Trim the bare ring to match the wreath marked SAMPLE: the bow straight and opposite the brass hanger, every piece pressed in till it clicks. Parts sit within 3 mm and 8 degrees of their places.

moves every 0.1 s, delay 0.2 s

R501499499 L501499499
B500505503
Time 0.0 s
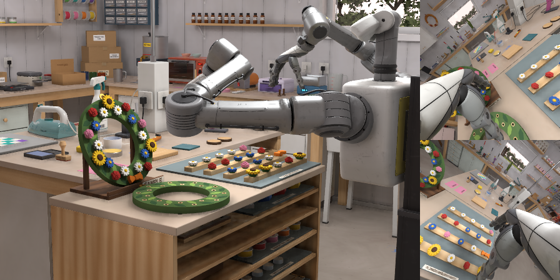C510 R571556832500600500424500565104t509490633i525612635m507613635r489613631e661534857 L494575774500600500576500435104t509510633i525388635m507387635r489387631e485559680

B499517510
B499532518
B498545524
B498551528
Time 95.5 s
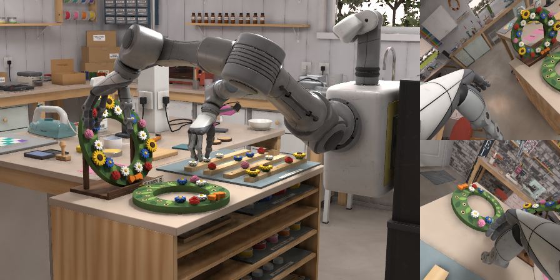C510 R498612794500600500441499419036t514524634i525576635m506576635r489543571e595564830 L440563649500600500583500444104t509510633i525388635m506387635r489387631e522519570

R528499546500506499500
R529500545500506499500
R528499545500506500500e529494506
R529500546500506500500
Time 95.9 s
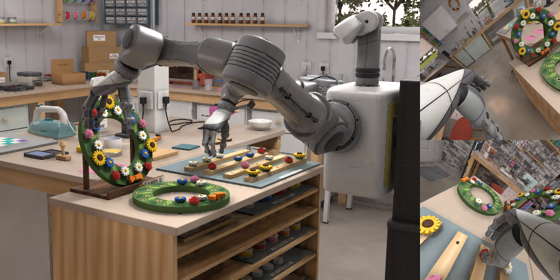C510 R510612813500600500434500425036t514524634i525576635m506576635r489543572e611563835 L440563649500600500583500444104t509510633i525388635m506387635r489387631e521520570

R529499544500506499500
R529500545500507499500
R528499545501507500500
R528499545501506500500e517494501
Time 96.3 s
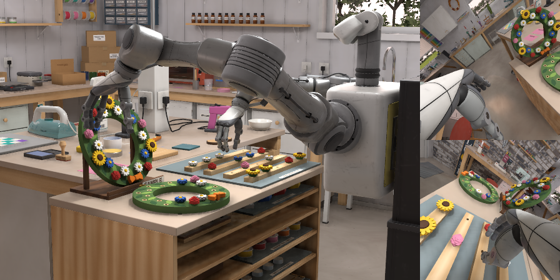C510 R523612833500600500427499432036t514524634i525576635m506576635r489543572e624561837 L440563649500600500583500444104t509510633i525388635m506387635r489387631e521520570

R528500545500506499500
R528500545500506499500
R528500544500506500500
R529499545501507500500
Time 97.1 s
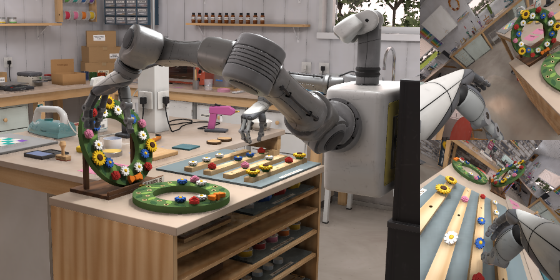C510 R548613873499600500415499448036t514524634i525576635m506576635r489543572e637559837 L440563649500600500583500444104t509510633i525388635m506387635r489387631e521519570

R513506519
R507504509501501499500
hold
hold
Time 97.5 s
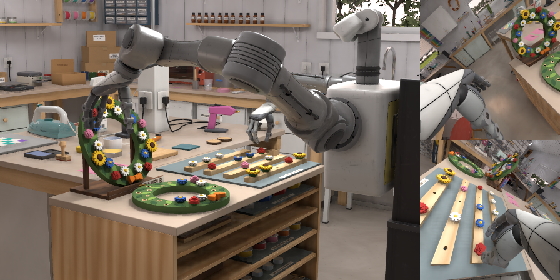C510 R555616885500600499412499453036t514524634i525576635m506576635r489543572e636560837 L440563650500600500583500444104t509510633i525388635m506387635r489387631e521518570

hold
hold
R501499500
hold
hold
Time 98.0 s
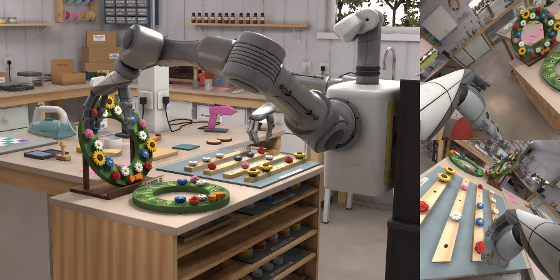C510 R555616885500600500412500453036t514524634i525576635m506576635r489543572e635560837 L440563649500600500583500444104t509510633i525388635m506387635r489387631e521518570

hold
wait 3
R500499498
hold
hold
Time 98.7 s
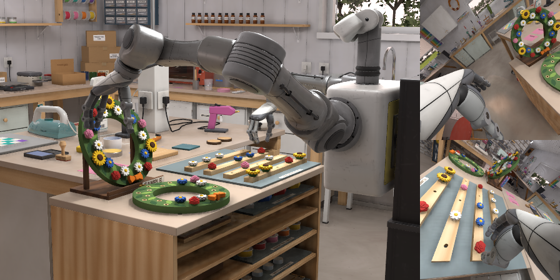C510 R555616885500600500412500453036t514524634i525576635m506576635r489543572e635560837 L440563650500600500583500444104t509510633i525388635m506387635r489387631e521518570

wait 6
R500508497
R500516496
R500519497501501501500
R501516499t500502500i500498500m500498500
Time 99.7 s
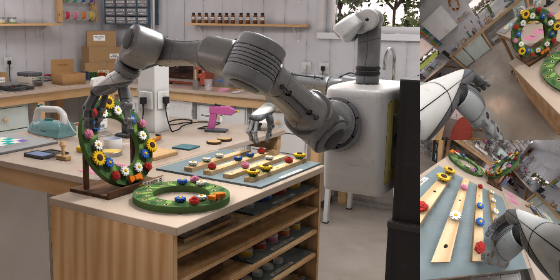C510 R555617885500600500412500453036t514524634i525576635m506576635r489543572e635561837 L440563649500600500583500444104t509510633i525388635m506387635r489387631e521518570

R501511500500500500500t501505500i500495500m500495500
R501507499i500495500
Rt501504500i500495500m500495500
Rt501504500i500495500m500495500
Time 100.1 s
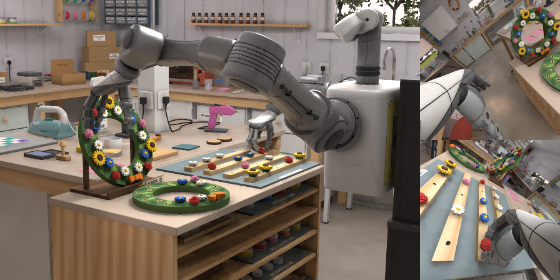C510 R555624884500600500412500453031t515526634i525574635m506574635r489543572e636564837 L440563650500600500583500444104t509510633i525388635m506387635r489387631e521518570

Rt500499500i500499500m500495500
Rt500505499i500497499m500498499
Rt502520494i499491497m500493496r500500497
Rt503531489i498485495m500488494
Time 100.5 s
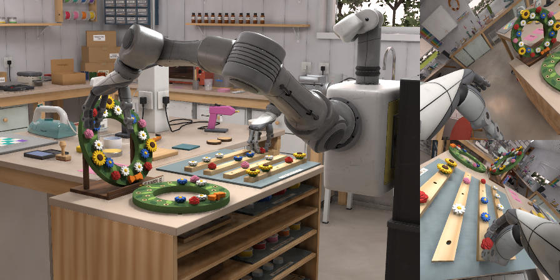C510 R555625884500600500412500453025t515528634i526570636m506569636r489543572e636565837 L440563649500600500583500444104t509510633i525388635m506387635r489387631e521518570

R501494499t502525492i498488496m500490496r500500497
R501487499t502524492i498487496m500489496r500500497
R501480499t502524492i498486496m499488495r500500497
R500476498t502525491r500500497e499487501
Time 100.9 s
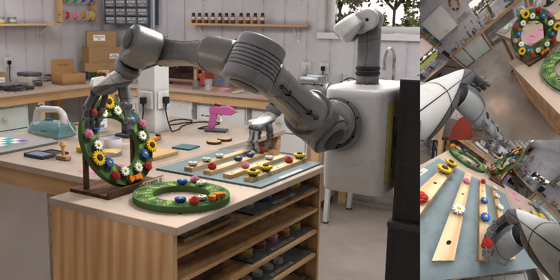C510 R555625884500600500412500453021t515531634i526569635m507568635r489543569e636564837 L440563650500600500583500444104t509510633i525388635m506387635r489387631e521518570

R496476493t502526491i497486495r500501497
R491479485t502527491m500487495r500501497
R482484474t503527491i497485495r500501497
R475489464t503528490
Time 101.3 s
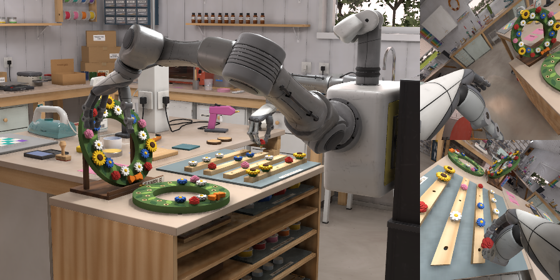C510 R554615883500600500412500453021t515531634i526569635m506568635r489544565e637559837 L440563650500600500583500444104t509510633i525388635m506387635r489387631e521519570

R472494459t503529489m500487494r500501498
R470497457t503532487i497483494m500485493
R470499456t503533487i497482494r500502499e491498500
R470499456t503533487
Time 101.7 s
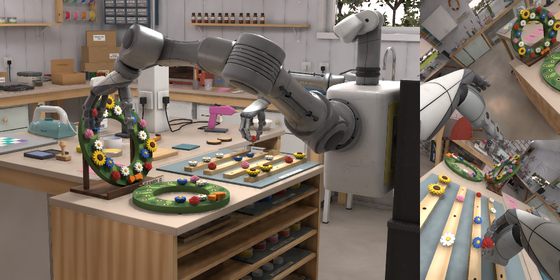C510 R546611871501600500412501453021t515531634i526569635m506568635r489545562e638557837 L440563650500600500583500444104t509510633i525388635m506387635r489387631e521519570

R470499455t503533487
R470499456t503533487
R470499456t503533487
R470499457t503533487i497482493e476501499
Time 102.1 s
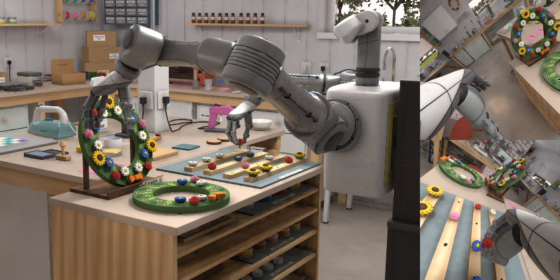C510 R530611850501600500412501453021t515532634i526569636m507568635r489547560e633557837 L440563649500600500583500444104t509510633i525388635m506387635r489387631e521520570

R470499456t503533487
R470499456t503533487
R470500456t503533487
R471499457t503533487
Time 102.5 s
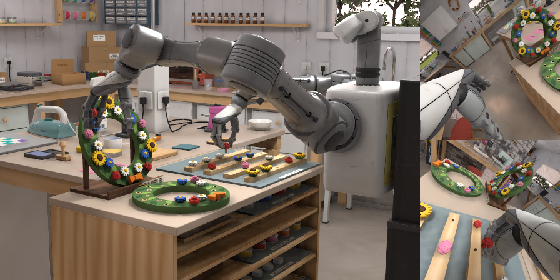C510 R516610831501600500412501453021t515531634i526569635m507568635r489547560e624558837 L440563649500600500583500444104t509510633i525388635m506387635r489387631e521519570

R471499456t503533487
R470499456t503533487e464502491
R470499456t503533487
R470499457t503533487
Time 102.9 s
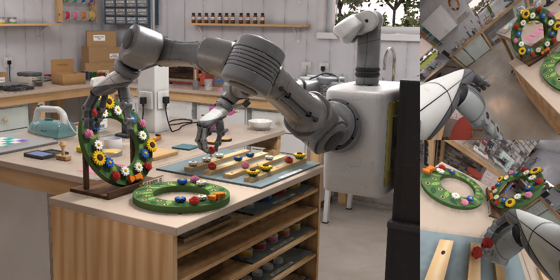C510 R504611815501600500412501453021t515531634i526569635m507568635r489547560e610560835 L440563649500600500583500444104t509510633i525388635m506387635r489387631e521519570

R471499457t503533487
R471499457t503533487
R471500457t503533487
R471502458t503533487e464502479
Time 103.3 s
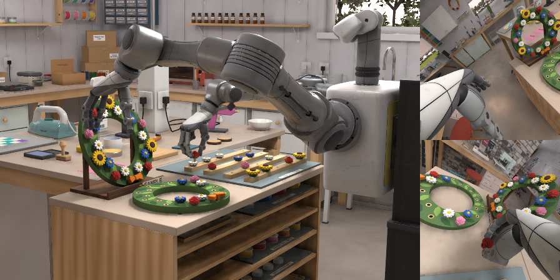C510 R488611793501600500412501453021t515531634i526569635m507568635r489547560e594562830 L440563649500600500583500444104t509510633i525388635m506387635r489387631e521519570

R473504462t503533487
R477507466t503533487
R485508477t503533487
R493506488t503533487
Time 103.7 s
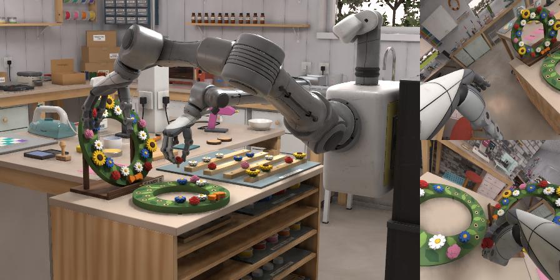C510 R475612775501600500412501453021t515531634i526569635m507568635r489547560e578563821 L440563649500600500583500444104t509510633i525388635m506387635r489387631e522519570

R498503496t503533487
Rt503533487
Rt503533487
R502499500500500501500t503533487
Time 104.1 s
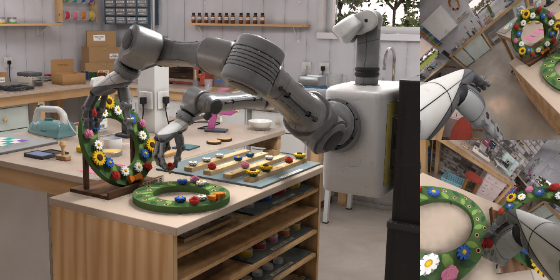C510 R470615768501600500412501453021t515531634i526569635m507568635r489547560e572565816 L440563649500600500583500444104t509510633i525388635m506387635r489387631e522519570

Rt503533487
Rt503533487
Rt503533487
Rt503533487
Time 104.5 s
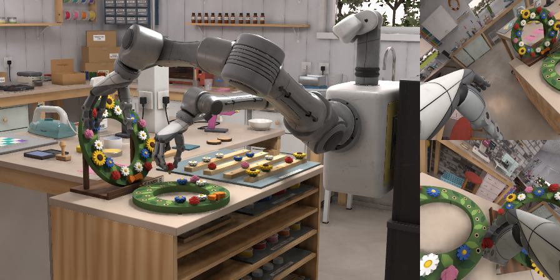C510 R470615768500600500412500453021t515531634i526569635m507568635r489547560e572565817 L440563649500600500583500444104t509510633i525388635m506387635r489387631e522519570

R502499501t503533487
Rt503533487
R502499501t503533487
Rt503533487
Rt503533487
Rt503533487
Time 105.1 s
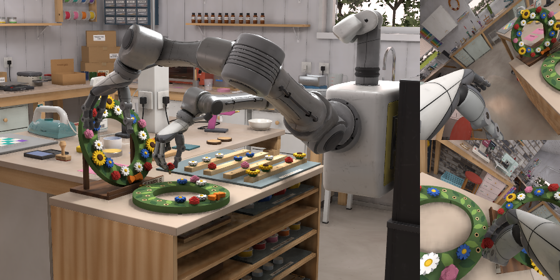C510 R470615768500600500412500453021t515531634i526569635m507568635r489547560e572565817 L440563649500600500583500444104t509510633i525388635m506387635r489387631e522519570

Rt503533487
Rt503533487
Rt503533487
Rt503533487
Rt503533487
R502502500t503533487
R502510500t503533487
R502515500t503533487
R501514501t503533487
R501512501t503533487
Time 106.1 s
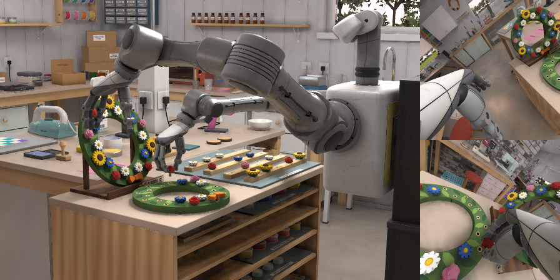C510 R470618768500600500412500453021t515531634i526569635m507568635r489547560e573566817 L440563649500600500583500444104t509510633i525388635m506387635r489387631e522519570

R502511500t503533487
R502510500t503533487
R502511500t503533487
R501512501t503533487
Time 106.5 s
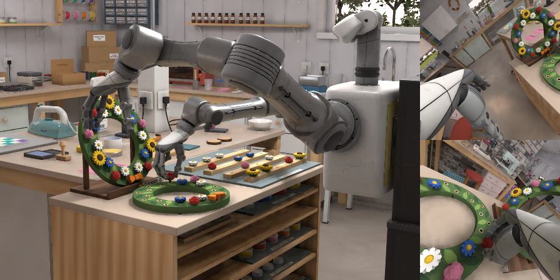C510 R470623768500600500412500453021t515531634i526569635m507568635r489547560e573570816 L440563649500600500583500444104t509510633i525388635m506387635r489387631e522519570

R502511500t503533487
R502513500t503533486
Rt503533487
Rt504533486
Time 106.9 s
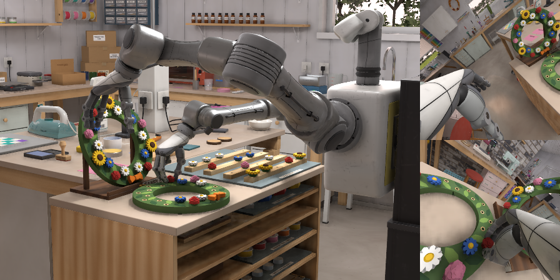C510 R470626768499600500412499453020t515532634i526568635m507568635r489547560e573572816 L441563649500600500583500444104t509510633i525388635m506387635r489387631e521519570

Rt504533487
Rt504533487
R502509500t502519494i499491497m499491497
R502504500t500502500i500499500m500499500
R502500500t500499500i500501500m500501500
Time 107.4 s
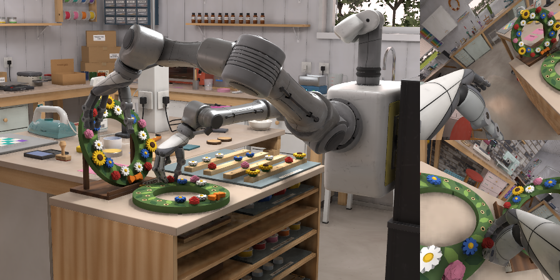C510 R470626768499600500412499453020t515531633i526568635m507568634r489547560e573573816 L440563649500600500583500444104t509510633i525388635m506387635r489387631e521520570

R502499500
R503496500i499501500m500501500
R503493500t500500499
R502487500t500497500i500503500m500503500
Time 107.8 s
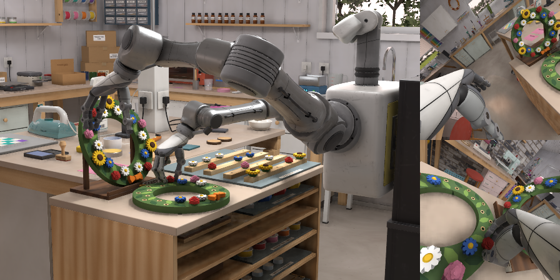C510 R470626768500600500412500453025t515529634i526570635m507569635r489547560e573572816 L440563649500600500583500444104t509510633i525388635m506387635r489387631e521519570

R502480500e497486500
R503477503t499497500i500503499m500504499r500499501
R505479510500501500500t499496500i500504500m500505500r500498505
R510483520r500499506
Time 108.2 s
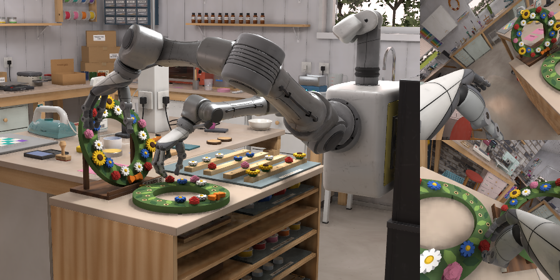C510 R470620768500600500412500453030t515527633i526573635m507573635r489547560e573569817 L440563649500600500583500444104t509510633i525388635m506387635r489387631e522519570

R516487532500502500500t500498501i500503501m500503501r500499506
R520491541500503500500r500499505
R521495545500503499500i500501500r500499504
R522498546500502499500r500499503
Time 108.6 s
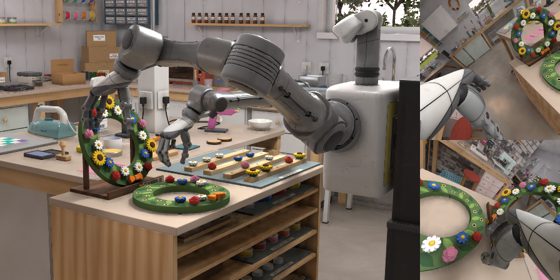C510 R475613779499600501410500456038t514523634i526578636m507578635r489545567e578564821 L440563649500600500583500444104t509510633i525388635m506387635r489387631e522519570

R522498546499502500500e526496514
R522499547500503500500e527495513 Le496504500
R522499547500503500500e525497511
R522500547500503499500e523499509
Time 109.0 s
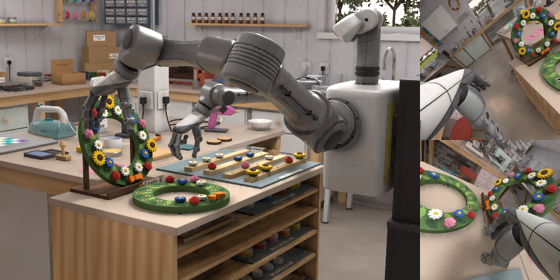C510 R484612799500600500409500459039t514523634i526578635m507578635r489543571e591563828 L440563649500600500583500445104t509510633i525388635m506387635r489387631e522518570

R522499547500503500500e521498508
R522500547500503500500e521497507
R522499547500503500500
R522499547500503499500
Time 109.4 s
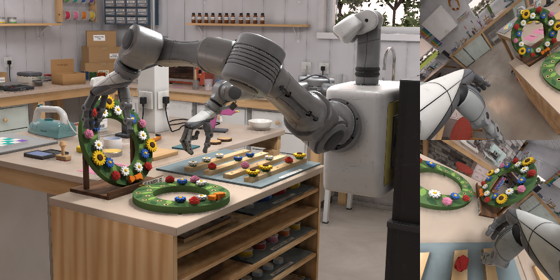C510 R493613820499600500407499463039t514523634i526578635m507578635r489543571e603561833 L440563649500600500583500444104t509510633i525388635m506387635r489387631e522519570

R522499547500503499500
R522500546501503500500
R522500547501503500500
R521502545500503500500
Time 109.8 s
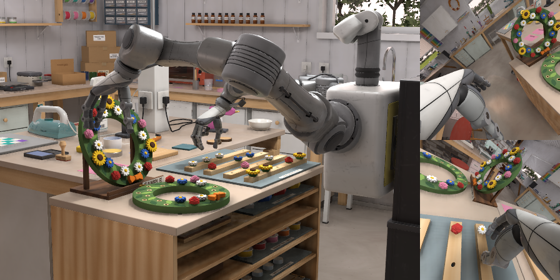C510 R503612840500600500406500467039t514523634i526578635m507578635r489543571e611561835 L440563649500600500583500444104t509510633i525388635m506387635r489387631e522519570

R519504540500502500500e503502500
R515506532500502500500e500501500 Le496503500
R510506521
R506505510501501499500
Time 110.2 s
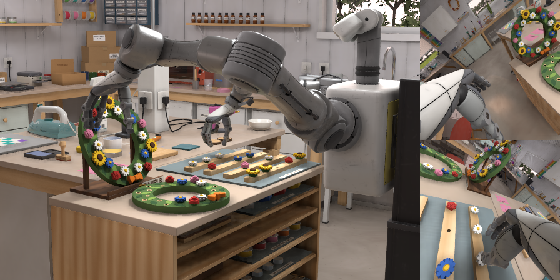C510 R510614857500600500405499470039t514523634i526578635m507578635r489543571e616562836 L440563649500600500583500444104t509510633i525388635m506387635r489387631e522518570

R502499503
hold
hold
hold
